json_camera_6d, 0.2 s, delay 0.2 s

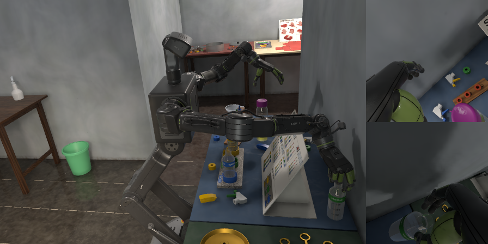R 549 217 1069, 11 91 41, 39 34 -86, 41, tips 15 19 125, 24 75 126, 6 76 125, -10 40 66, -21 39 60. L 446 -198 1594, 21 91 37, -90 3 44, 96, tips 15 21 118, 21 -115 119, 4 -115 120, -13 -116 116, -29 -113 96. Base. Camera 1642, -11 -90 -41
{"right": {"position": [0.549, 0.217, 1.069], "rotation": [0.916, -0.252, 0.313, 0.387, 0.339, -0.858], "gripper": 0.041, "thumb": [0.015, 0.019, 0.125], "index": [0.024, 0.075, 0.126], "middle": [0.006, 0.076, 0.125], "ring": [-0.010, 0.040, 0.066], "little": [-0.021, 0.039, 0.060]}, "left": {"position": [0.446, -0.198, 1.594], "rotation": [-0.389, 0.420, -0.820, -0.897, 0.029, 0.440], "gripper": 0.096, "thumb": [0.015, 0.021, 0.118], "index": [0.021, -0.115, 0.119], "middle": [0.004, -0.115, 0.120], "ring": [-0.013, -0.116, 0.116], "little": [-0.029, -0.113, 0.096]}, "base": [0.000, 0.000, 0.000]}

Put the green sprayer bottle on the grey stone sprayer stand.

{"right": {"position": [0.549, 0.218, 1.069], "rotation": [0.919, -0.248, 0.306, 0.379, 0.342, -0.860], "gripper": 0.033, "thumb": [0.015, 0.026, 0.125], "index": [0.024, 0.068, 0.126], "middle": [0.006, 0.070, 0.125], "ring": [-0.010, 0.040, 0.066], "little": [-0.021, 0.039, 0.060]}, "left": {"position": [0.447, -0.198, 1.594], "rotation": [-0.388, 0.421, -0.820, -0.898, 0.029, 0.440], "gripper": 0.096, "thumb": [0.015, 0.021, 0.118], "index": [0.021, -0.115, 0.119], "middle": [0.004, -0.115, 0.119], "ring": [-0.013, -0.116, 0.116], "little": [-0.029, -0.113, 0.096]}, "base": [0.000, 0.000, 0.000]}
